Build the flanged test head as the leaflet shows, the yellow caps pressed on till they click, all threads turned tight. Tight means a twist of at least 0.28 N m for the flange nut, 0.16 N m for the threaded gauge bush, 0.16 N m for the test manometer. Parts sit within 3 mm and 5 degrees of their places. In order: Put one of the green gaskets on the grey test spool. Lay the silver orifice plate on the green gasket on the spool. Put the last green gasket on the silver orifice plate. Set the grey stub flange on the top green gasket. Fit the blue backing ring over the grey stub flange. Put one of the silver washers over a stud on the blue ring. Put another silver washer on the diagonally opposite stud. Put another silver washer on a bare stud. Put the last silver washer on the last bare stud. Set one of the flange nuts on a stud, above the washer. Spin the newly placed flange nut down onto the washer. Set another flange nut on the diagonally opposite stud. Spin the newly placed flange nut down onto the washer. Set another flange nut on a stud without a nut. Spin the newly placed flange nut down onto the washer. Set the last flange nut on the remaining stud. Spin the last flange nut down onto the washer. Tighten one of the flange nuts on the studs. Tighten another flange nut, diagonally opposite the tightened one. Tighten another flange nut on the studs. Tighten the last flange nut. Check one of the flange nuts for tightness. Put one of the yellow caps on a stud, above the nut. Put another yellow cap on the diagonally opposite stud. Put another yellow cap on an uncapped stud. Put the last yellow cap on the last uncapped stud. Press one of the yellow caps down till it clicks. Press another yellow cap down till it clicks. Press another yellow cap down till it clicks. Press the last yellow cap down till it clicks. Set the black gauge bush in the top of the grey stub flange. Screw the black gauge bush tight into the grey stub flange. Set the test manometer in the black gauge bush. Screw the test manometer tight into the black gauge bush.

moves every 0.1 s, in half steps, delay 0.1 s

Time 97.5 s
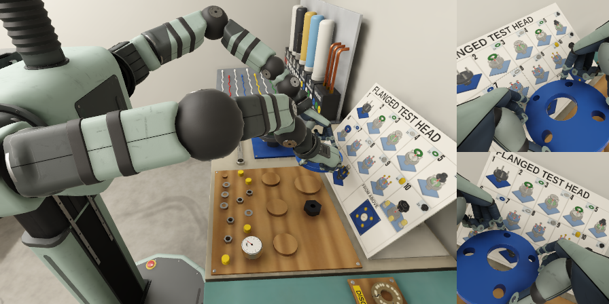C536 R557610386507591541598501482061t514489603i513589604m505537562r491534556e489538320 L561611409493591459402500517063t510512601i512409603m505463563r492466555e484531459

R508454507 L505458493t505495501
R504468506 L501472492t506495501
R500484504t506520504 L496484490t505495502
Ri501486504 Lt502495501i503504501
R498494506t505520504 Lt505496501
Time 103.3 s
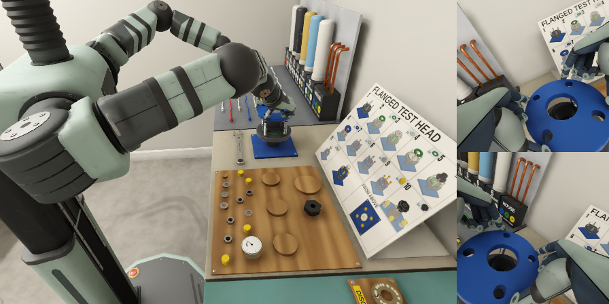C536 R537605444491591541598500521061t513489603i513588604m505537562r491534556e498535357 L532606468510591459403500477062t510511601i513409603m505463563r492466555e440528482

hold
Li502505501
Li502506501
hold
Rt506516504
Lt505496501
R495498502 L496502488
R495504502500498500500 L496506488498500499500
R496508500 L497510486496500499500i503506502
R496508500499498497500 L497510486
R495508502 L496510488t505496502i503505502
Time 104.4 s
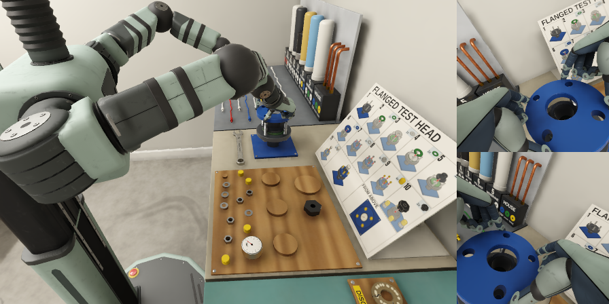C536 R537606444491591540598500522061t513489603i513588604m505537562r491534556e498536357 L531608467511590458403501477062t511511601i512409603m505463563r492466555e440530483

R494506504t505516504 L498508488t505496501
R495506502 L498506488t504495501
R495506502 L499506487t506495501
R497506503 L498506488t505495501
R496504505t505515503 L498506488t502495501
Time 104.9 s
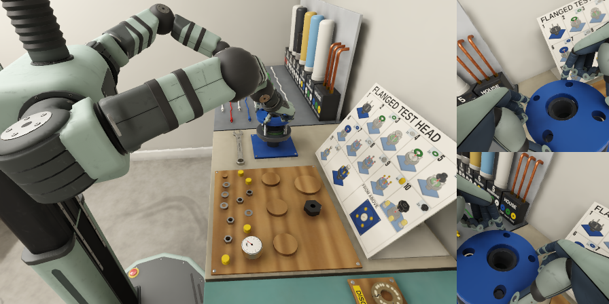C536 R537609444491592539598500522061t512489603i513588604m505537562r491534556e498538358 L531611467511590458403501476062t511511601i512410603m505463563r492466555e440531483

L498504488t506495501i504504501
R495498502t506515503 Lt505496501
Lt506496501
Lt504496501
Rt506516504 Lt506496501
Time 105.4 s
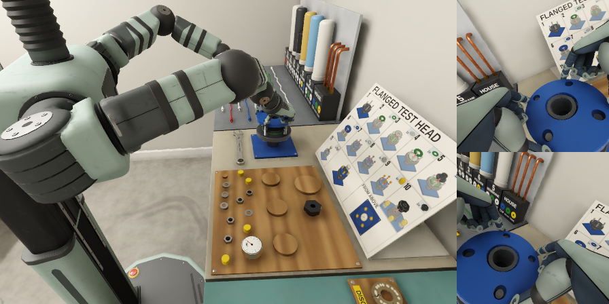C536 R537610444491592539598500522061t512489603i513588604m505537562r491534556e498538358 L531612467511590458403501476062t511511601i513409603m505463563r492466555e441532482

Lt505496501
Lt504496501
Lt505496501
Li503504501
Lt502495501i503504501
Lt506496501i503504501
Ri503487503 Lt504496501
Lt506496501
Rt506517504
Lt504496501
R494498504 L498498488t505496501
R494508504 L498508488
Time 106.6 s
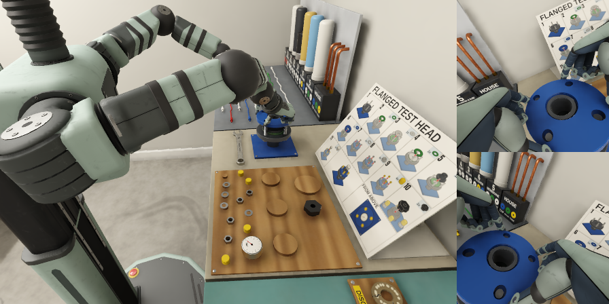C536 R537610444491592539598500522061t513489603i513588604m505537562r491534556e498538358 L531612467511590458403501477062t511511601i513409603m505463563r492466555e441532482

R494518504 L498520488t502495501i502504501
R496522505 L498524488t505496501
R496520505 L498520488
R495514502 L498516488t505496501
R495508502 L499510487t505496501
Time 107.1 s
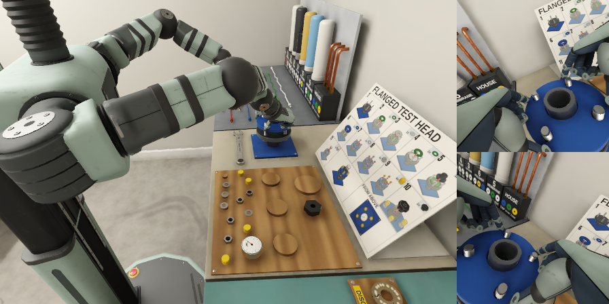C536 R537616444491592539598500522061t513489603i513588604m505537562r491534556e498542359 L531618467511590458403501476062t511511601i512409603m505463563r492466555e442535482

Lt506496501
R494498504 L498498488i503505501
Lt504496501i503505501
Lt505496501
hold
Lt502496501
Lt506496501
Lt505496501
Lt507496501i504505501
Lt505496501
Rt506516504 Lt506496501
R497496503 L497498490i503505501
R496496499 L499498493t504496501
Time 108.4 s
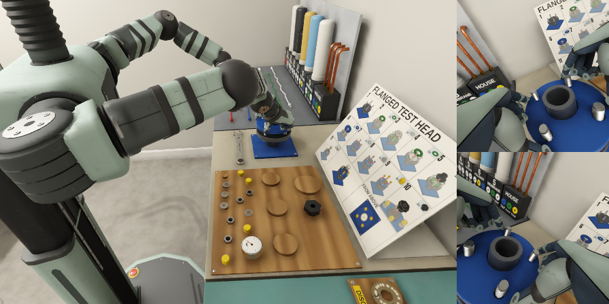C536 R537617444491592539598500522061t513489603i513588604m505537562r491534556e498543359 L531618467511590458403501476062t511511601i513409603m505463563r492466555e442535482

R497496497 L497498497t505496501
R499496493 L496498499
R499496491t504515503 L495498502t501495501
R499496491i501487503 L495498502t504496501i502504501
R500494489t503511502 L493496506t503496501i501503500
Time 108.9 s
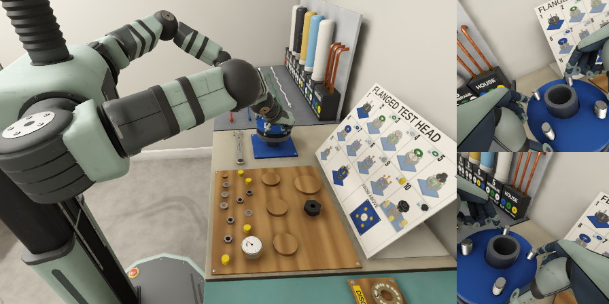C536 R537617442491591540597500522054t515494605i515585605m505537562r491534556e499542357 L531618468511590458403501477060t513510602i514411604m505463563r492466555e442536482

R501488486t502508502 L493490512t502497501i500502500
R500480483t501505501i499493501 L492482514
R500472483t500502500 L493472512t499500501i500498499
R500462485t498495499i499505499 L496456505t498503501i499496498
R500442489t497490498i499512498 L498432495t496503500i498495498
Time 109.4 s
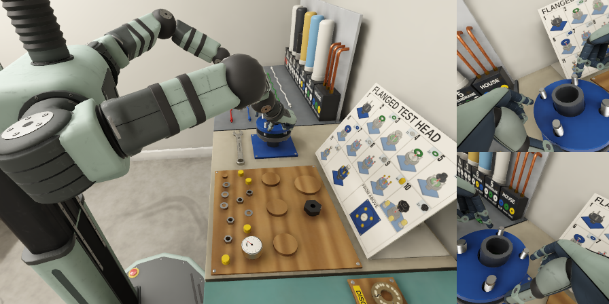C536 R538613439491591540597499522042t516501606i514575607m505537562r491534556e501537353 L530614472510590458403500477055t515507603i515416606m505463563r492466555e439532483

R500422485t497490497i499513497 L501422486506498502500t499503500
R497410469496498500500t498493498 L502442479517496505500
R496410451490498498500e500440461 L502466473529494507500t501501500
R496416436488498497500 L506478470535494510500e532458463
R492424428486498497500 L506484470537494510500
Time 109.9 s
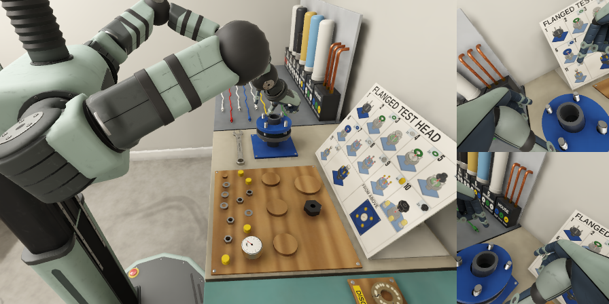C536 R537592432492593536597499523060t513490603i513589604m505537562r491534556e501522344 L531600468508596471403500474060t513511603i513414605m505463563r492466555e441520478

R494424424486496497500 L506490470535496510500
R493424426486496497500 L502492473531496508500
R491424425486498497500 L502494479524496505500
R490424427486498497500 L501494486516496504500
R492424428486498497500
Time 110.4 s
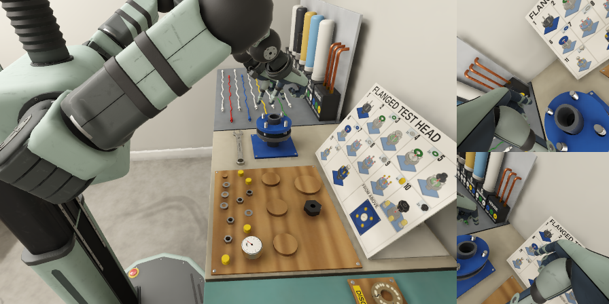C536 R536572411494597524597499526061t513489603i513589604m505537562r491534556e497506329 L532598462501600498404500471059t513511603i513414605m505463563r492466555e450512467

R493424426486498499500
R493426426484496498500
R493424426484496496500 L497498497
R492426428486498497500 L497498497
R492426428486498497500
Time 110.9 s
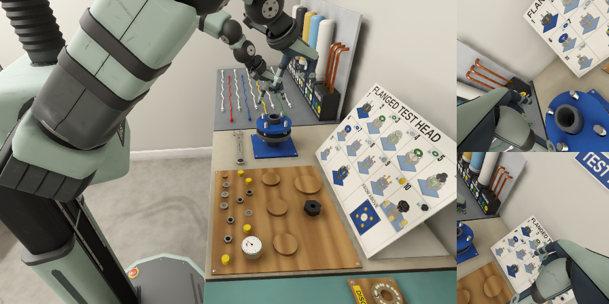C536 R535552392497599511596499529061t513489603i513589604m505537562r491534556e488494316 L532598462500600500405500470059t513511603i513414605m505463563r492466555e450512467

R493430431486498497500
R494438439488498497500e463470474
R494452455492498499500
R495470470494500500500
hold
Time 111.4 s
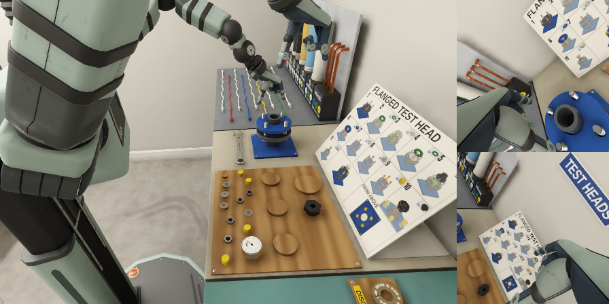C536 R533536376499600501595500530061t513489603i513589604m505537562r491534556e480487309 L532598462500600500405500470059t513511603i513414605m505463563r492466555e450512467

hold
R498500499
hold
B500500498
B498500488
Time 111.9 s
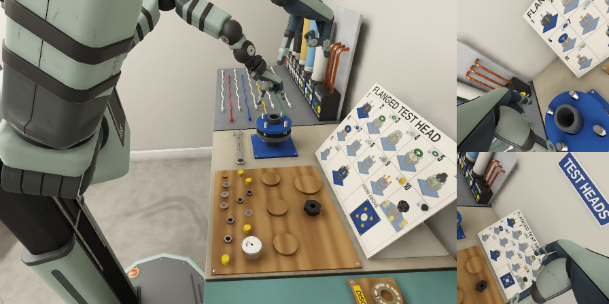C536 R533536376499600500595501530061t513489603i513589604m505537562r491534556e480487309 L532598462500600500405500470059t513511603i513414605m505463563r492466555e450512467

B496500472
B494500456
R499498493 B493500444
B491500436
B490500430
